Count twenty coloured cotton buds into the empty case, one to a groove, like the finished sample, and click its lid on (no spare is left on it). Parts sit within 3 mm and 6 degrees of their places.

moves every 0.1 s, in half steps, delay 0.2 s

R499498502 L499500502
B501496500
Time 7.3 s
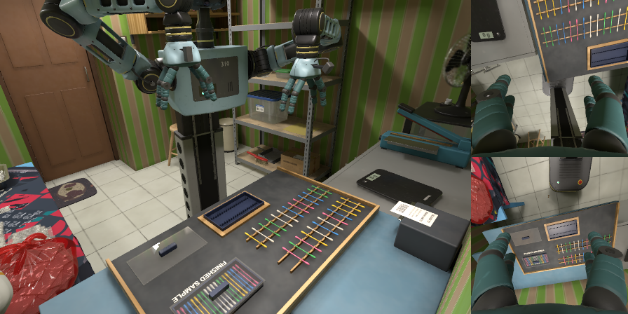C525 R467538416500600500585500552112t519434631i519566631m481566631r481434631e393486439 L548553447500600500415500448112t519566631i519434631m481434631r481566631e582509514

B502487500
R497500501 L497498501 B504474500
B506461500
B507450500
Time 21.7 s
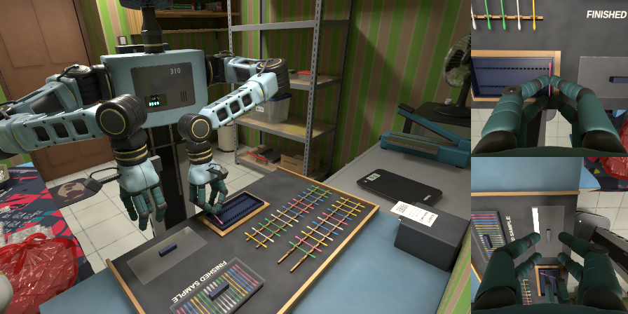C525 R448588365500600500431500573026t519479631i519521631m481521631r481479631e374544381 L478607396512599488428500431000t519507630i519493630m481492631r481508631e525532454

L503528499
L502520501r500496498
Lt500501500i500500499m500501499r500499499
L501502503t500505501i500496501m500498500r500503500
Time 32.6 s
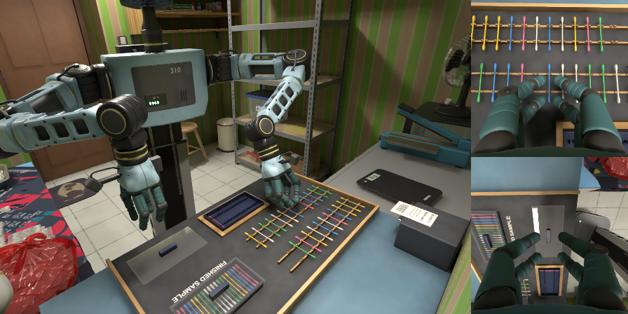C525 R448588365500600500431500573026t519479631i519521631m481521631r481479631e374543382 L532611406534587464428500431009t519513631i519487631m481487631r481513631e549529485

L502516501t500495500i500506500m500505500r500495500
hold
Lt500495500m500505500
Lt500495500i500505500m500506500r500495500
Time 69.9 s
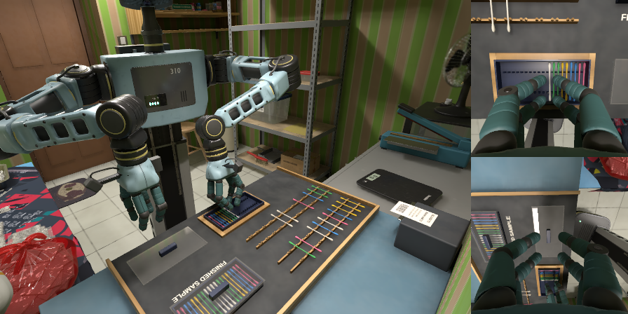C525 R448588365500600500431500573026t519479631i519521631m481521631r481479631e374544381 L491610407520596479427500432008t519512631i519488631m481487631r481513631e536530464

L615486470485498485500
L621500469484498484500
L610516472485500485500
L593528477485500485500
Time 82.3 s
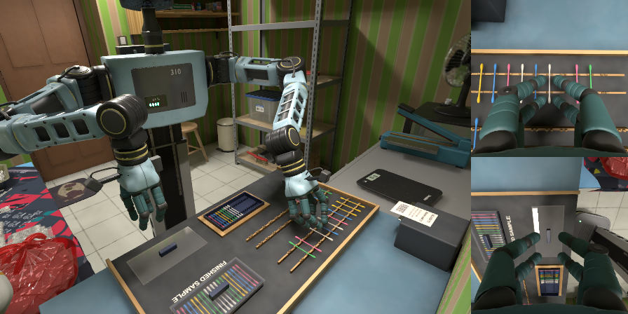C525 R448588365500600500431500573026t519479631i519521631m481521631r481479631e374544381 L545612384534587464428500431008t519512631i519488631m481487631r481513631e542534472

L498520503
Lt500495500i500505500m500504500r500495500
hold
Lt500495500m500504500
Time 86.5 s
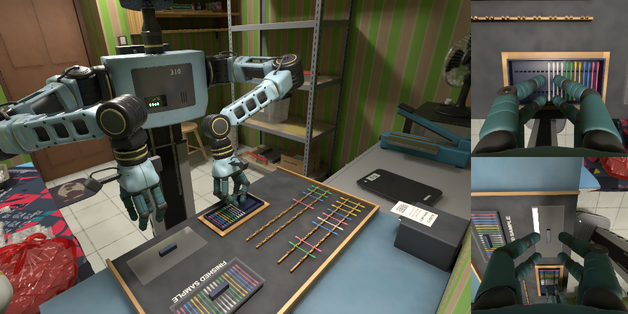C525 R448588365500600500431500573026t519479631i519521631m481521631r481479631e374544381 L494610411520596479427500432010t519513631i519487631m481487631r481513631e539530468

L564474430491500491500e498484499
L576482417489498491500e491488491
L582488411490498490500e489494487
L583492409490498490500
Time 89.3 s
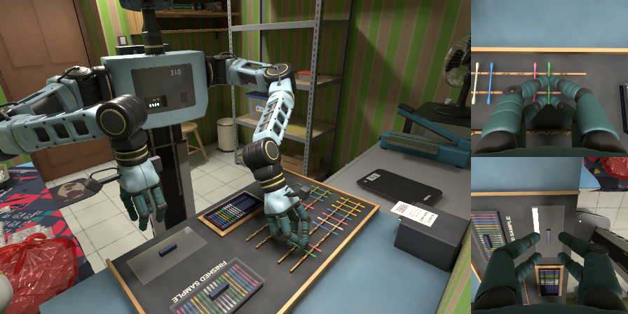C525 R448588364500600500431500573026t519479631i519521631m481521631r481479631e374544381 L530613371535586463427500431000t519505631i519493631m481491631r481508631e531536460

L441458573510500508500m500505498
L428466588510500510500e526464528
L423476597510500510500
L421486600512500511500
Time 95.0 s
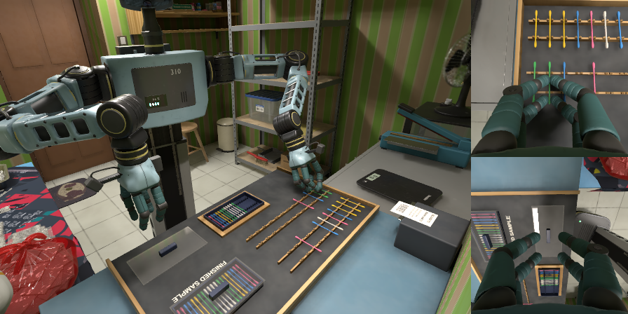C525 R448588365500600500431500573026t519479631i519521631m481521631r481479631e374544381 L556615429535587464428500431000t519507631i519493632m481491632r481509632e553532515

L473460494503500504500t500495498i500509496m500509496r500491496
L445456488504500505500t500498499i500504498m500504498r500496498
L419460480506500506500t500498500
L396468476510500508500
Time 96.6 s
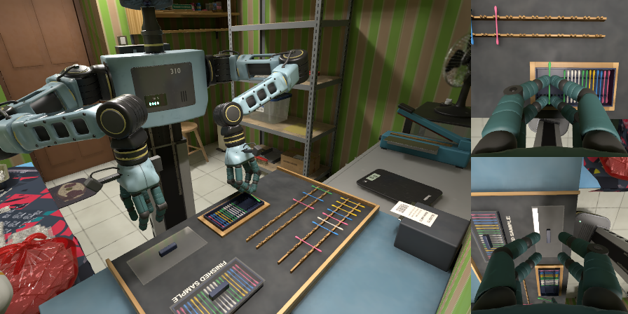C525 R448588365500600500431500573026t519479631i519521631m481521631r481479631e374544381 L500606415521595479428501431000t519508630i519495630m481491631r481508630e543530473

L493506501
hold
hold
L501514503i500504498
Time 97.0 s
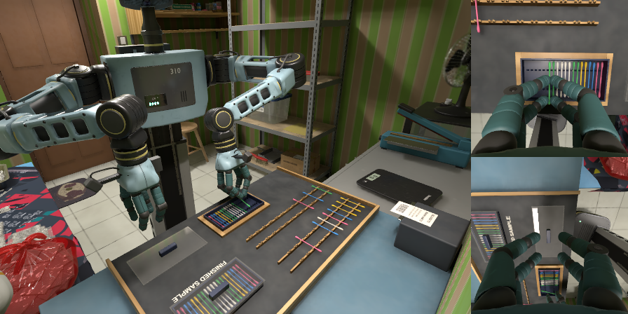C525 R448588365500600500431500573026t519479631i519521631m481521631r481479631e374544381 L496608414520596480428500431000t519508630i519494631m481491631r481508630e542531471

L501528503
L502532501
L502526501
Lt500499500i500501499m500502499r500498499
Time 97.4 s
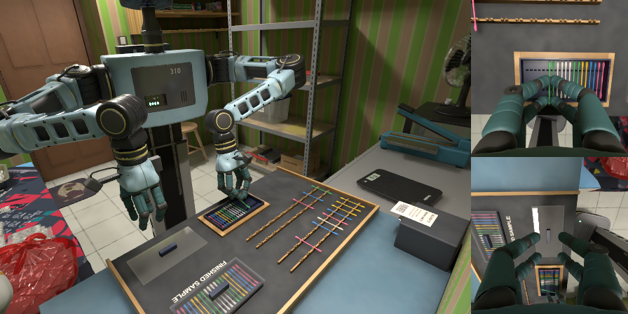C525 R448588365500600500431500573026t519479631i519521631m481521631r481479631e374544381 L496611414520596479428500431000t519508630i519495630m481491631r481508630e541533471

L501504503t500503500i500496500m500499500r500501500
Lt500505501i500493501m500497501r500504501
L501496503m500496501
L499488502m500497500
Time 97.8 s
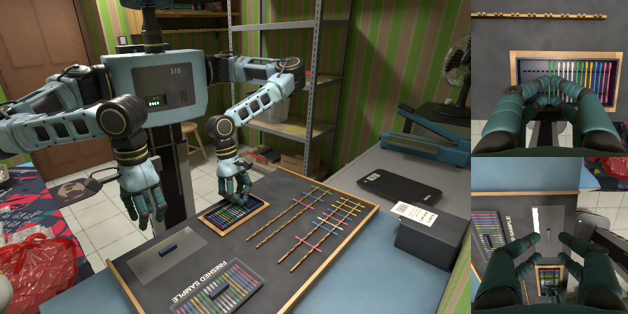C525 R448588365500600500431500573026t519479631i519521631m481521631r481479631e374544381 L497613414520596479428500431000t519509631i519493630m481490631r481509631e541534471

L503476502t500501500i500498500
L519468499498500499500r500501500
L543466497497500498500
L577470493494500494500
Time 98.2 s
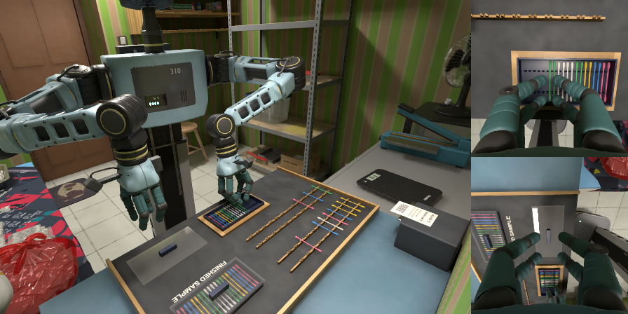C525 R448588365500600500431500573026t519479631i519521631m481521631r481479631e374544381 L497611414520596479428500431008t519513631i519488631m481487631r481512631e542532472

L608474491492500493500
L628480489491500491500
L632488489491500491500
L633492487491500491500e523492561
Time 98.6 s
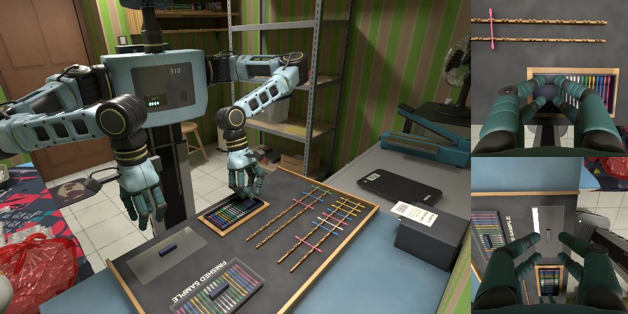C525 R448588365500600500431500573026t519479631i519521631m481521631r481479631e374544381 L510606413522595476428500431009t519513631i519488631m481487631r481513631e547530482

L633496487491500491500e519494556
L633498487491500491500e513498546
L632502489491500491500e512506541
L632506489490500490500e508506534
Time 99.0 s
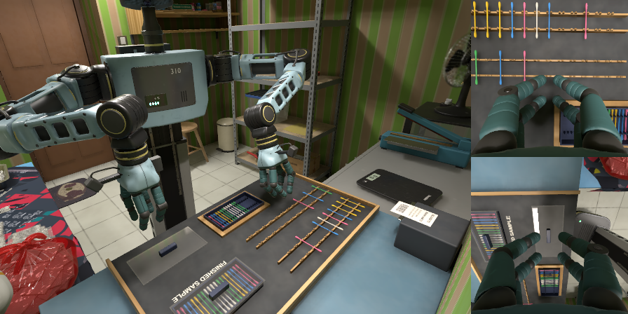C525 R448588365500600500431500573026t519479631i519521631m481521631r481479631e374544381 L533605410527592472428500431009t519513631i519488631m481487631r481513631e551529491

L630512488490500490500
L620520489491500491500
L602522490492500493500
L572526494494500494500
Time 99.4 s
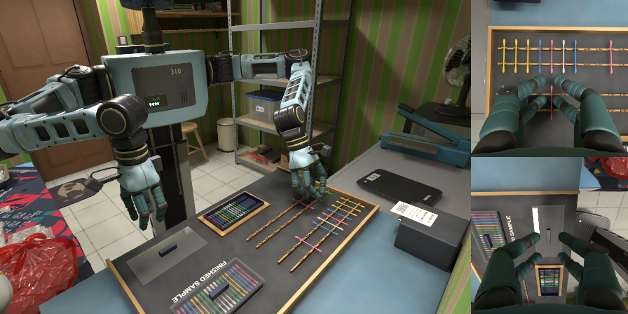C525 R448588365500600500431500573026t519479631i519521631m481521631r481479631e374544381 L556607408531589467428500431009t519513631i519488631m481487631r481513631e552530496

L543524497494500494500
L518516501
hold
L499502502
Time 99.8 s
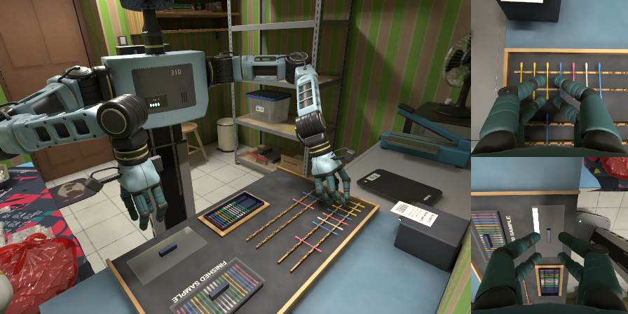C525 R448588365500600500431500573026t519479631i519521631m481521631r481479631e374544381 L568611406534587464428500431009t519513631i519488631m481487631r481513631e552532497

hold
hold
hold
L497510501
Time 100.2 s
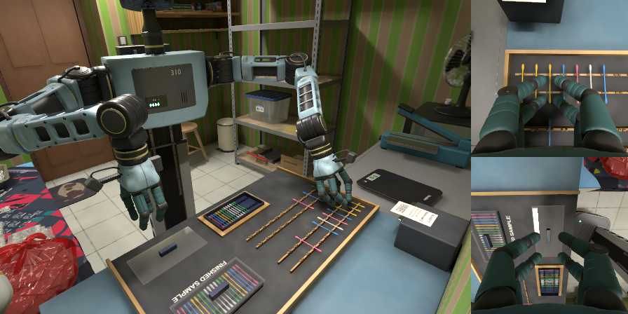C525 R448588365500600500431500573026t519479631i519521631m481521631r481479631e374544381 L569612406534587464428500431009t519513631i519488631m481487631r481513631e552533497

L497520501
L497522501
L499516502t500495500i500505500m500504500r500495500
L497506501
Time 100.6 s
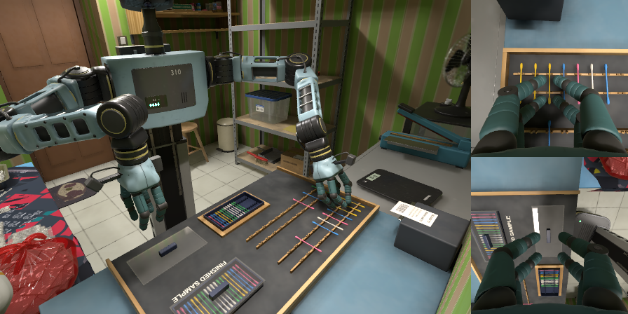C525 R448588365500600500431500573026t519479631i519521631m481521631r481479631e374544381 L568614406534587464428500431009t519513631i519488631m481487631r481513631e552533496

L498500503t500495500i500505500m500504500r500495500
Lt500495500i500505500m500504500r500494500
L501500503t500499499i500501499m500501499r500498499
L499492502t500497498i500506497m500506497r500493497
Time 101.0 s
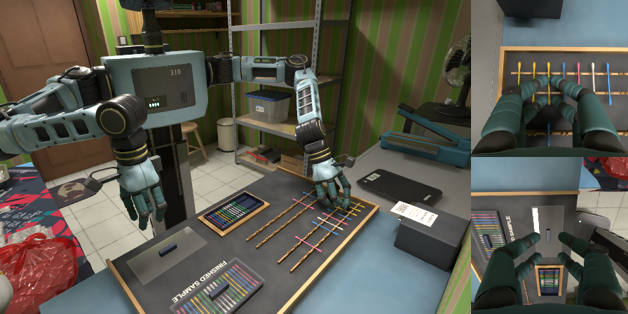C525 R448588365500600500431500573026t519479631i519521631m481521631r481479631e374544381 L568615406534587464428500431000t519508631i519492631m481490631r481509632e552534496

L496482503t500498498i500504497m500504498r500495497
L485468503502500501500t500495497i500508496m500509496r500491495
L467458507503498502500t500498500i500503499m500504499r500496498
L432456510506498506500t500498500
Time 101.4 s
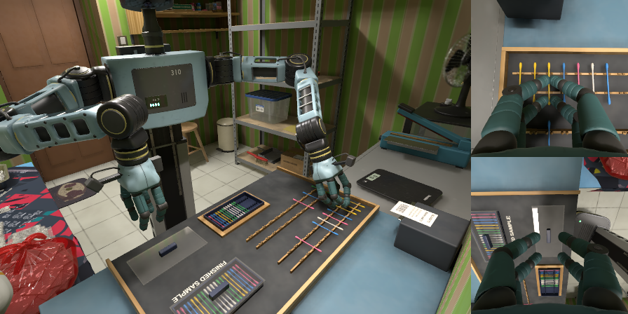C525 R448588365500600500431500573026t519479631i519521631m481521631r481479631e374544381 L568613406534587464428500431000t519506630i519494630m481491630r481508631e552533497

L401460513508500507500
L378468517507500508500t500498499e495478484
L368476518509500509500m500504498e495484476
L366484519510500508500e492488466
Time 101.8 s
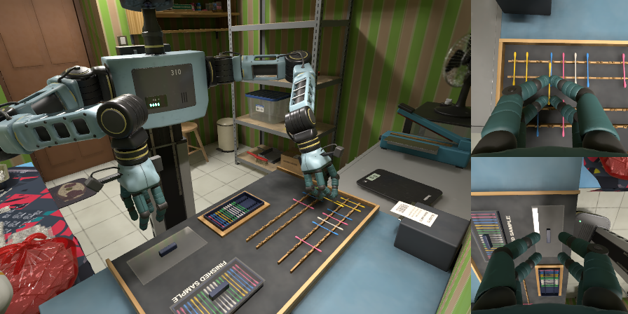C525 R448588365500600500431500573026t519479631i519521631m481521631r481479631e374544381 L554606408531589467428500431000t519506631i519493631m481491631r481508631e552530497

L364490518511500509500e489490455
L363496520510500510500
L363498520509500509500
L363502520509500509500
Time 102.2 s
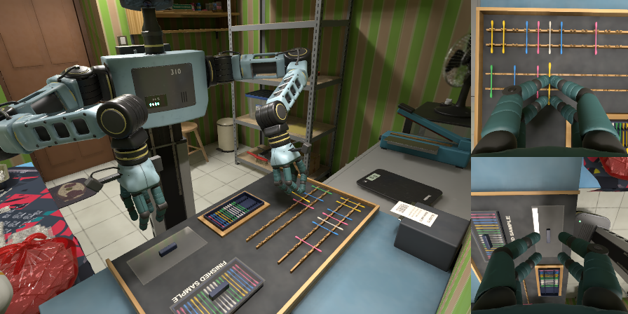C525 R448588365500600500431500573026t519479631i519521631m481521631r481479631e374544381 L532604411527592472428500431000t519506630i519493631m481491631r481508631e550528491

L366508519509500509500
L377512519509500509500
L393516516509502509500
L421518513
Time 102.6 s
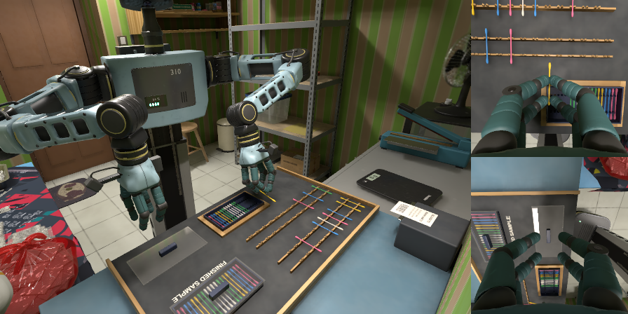C525 R448588365500600500431500573026t519479631i519521631m481521631r481479631e374544381 L509605414523594476428500430000t519506630i519493631m481491631r481508631e546529480

L448518510504500505500
L474514506
hold
hold
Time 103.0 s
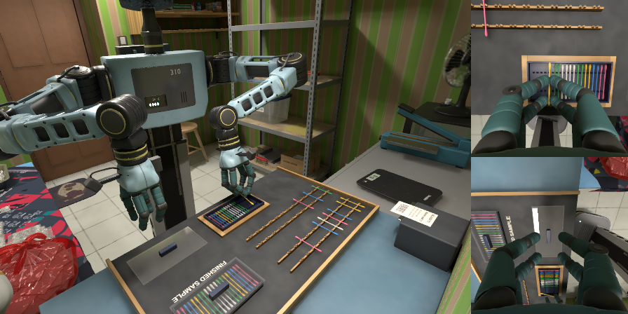C525 R448588365500600500431500573026t519479631i519521631m481521631r481479631e374544381 L498608416520596479428500431000t519506630i519493631m481491631r481508631e543531474

hold
hold
L502512501
L503524499502498501500e495506493
L503530499
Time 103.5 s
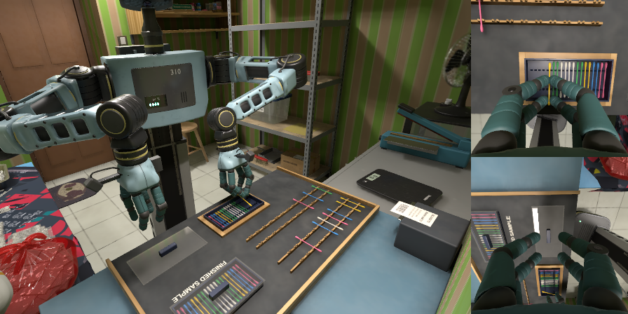C525 R448588365500600500431500573026t519479631i519521631m481521631r481479631e374544381 L498608416520596479428500431000t519506630i519493631m481491631r481508631e543531473

L503524499
L502514501t500500499i500501499m500502499r500498499
Lt500504500i500497500m500499500r500502500
Lt500506500i500495500m500497500r500504500
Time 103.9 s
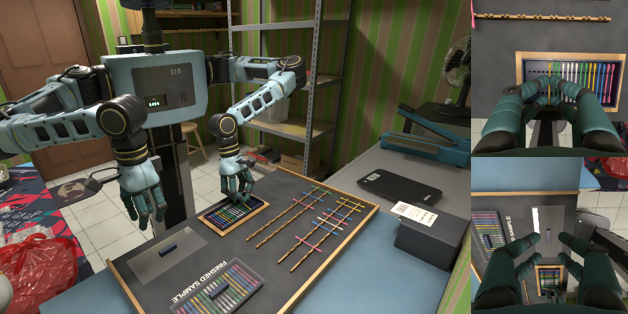C525 R448588365500600500431500573026t519479631i519521631m481521631r481479631e374544381 L498613415520596480429500430000t519507630i519493631m481491631r481508631e542533472

L499496502t500505501i500495501r500504501
L499486502
L503476502r500502500
L518470501499500497500i500499500r500501500
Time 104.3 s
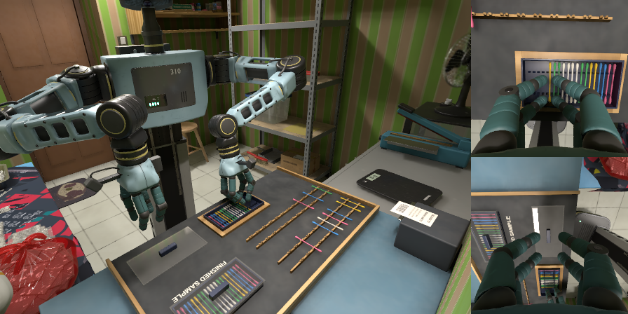C525 R448588365500600500431500573026t519479631i519521631m481521631r481479631e374544381 L498613415520596480429500430007t519512631i519489631m481488631r481512631e542533472

L538468501497500496500
L570470498494500494500
L596476496492500493500
L612482496492500493500
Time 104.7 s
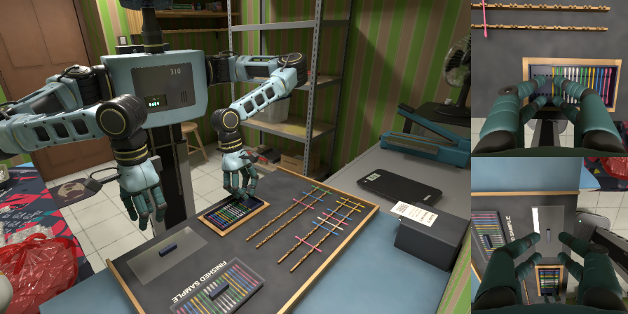C525 R448588365500600500431500573026t519479631i519521631m481521631r481479631e374544381 L504608415521595479429500430008t519512631i519488631m481488631r481512631e545530476

L619486496493500492500
L619490496493502492500
L622494495491502491500
L619496496491500491500e515498554
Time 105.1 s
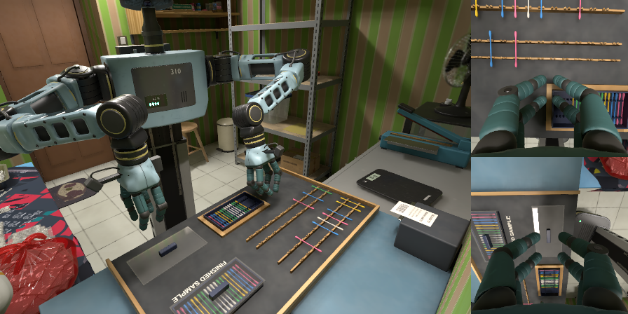C525 R448588365500600500431500573026t519479631i519521631m481521631r481479631e374544381 L523605414525594475428500430008t519512631i519488631m481488631r481512631e550529488

L621500497491500491500e510496544
L619502496493500492500
L620504494492500493500
L619506493492500493500
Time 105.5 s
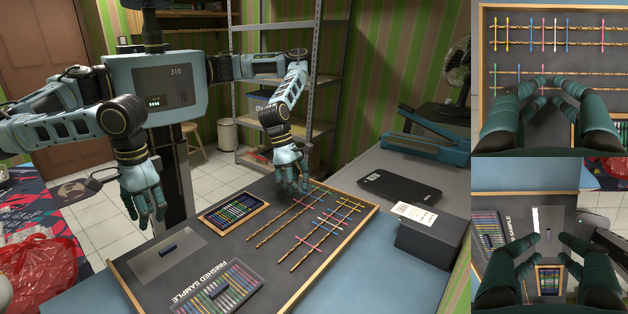C525 R448588365500600500431500573026t519479631i519521631m481521631r481479631e374545381 L544605413529591471428500431008t519512631i519488631m481488631r481512631e552528497

L618512495490500492500
L607518498491500491500
L592524499493500492500
L564524499495500493500
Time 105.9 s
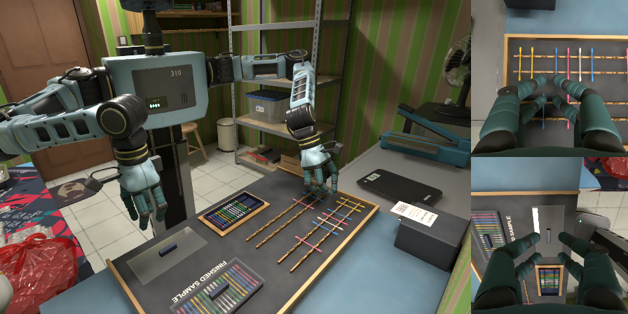C525 R448588365500600500431500573026t519479631i519521631m481521631r481479631e374545381 L564607411532589467428500431008t519512631i519488631m481488631r481512631e553531501

L537524500496500495500
L514514499
hold
L499500502
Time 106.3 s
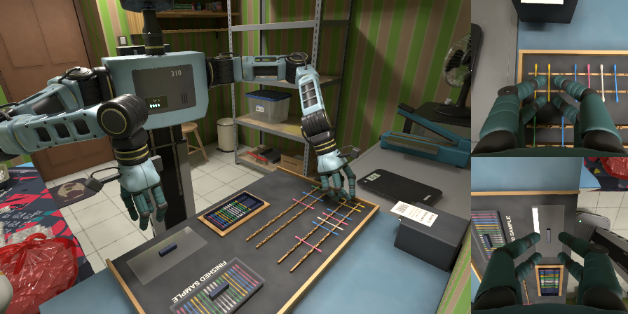C525 R448588365500600500431500573026t519479631i519521631m481521631r481479631e374545381 L573611411534587464428500431008t519512631i519488631m481488631r481512631e553533501

hold
hold
Re502490501 L497512501e500496488
L497524501498500499500e498500487
L497524501
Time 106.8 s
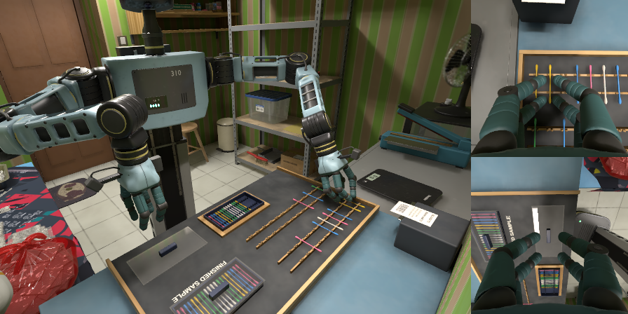C525 R448588365500600500431500573026t519479631i519521631m481521631r481479631e374545381 L573611411535587464428500431008t519512631i519488631m481488631r481512631e553533501

L496518503t500495500i500505500m500504500r500495500
hold
L498502503t500495500i500505500r500495500
Lt500495500i500505500r500495500
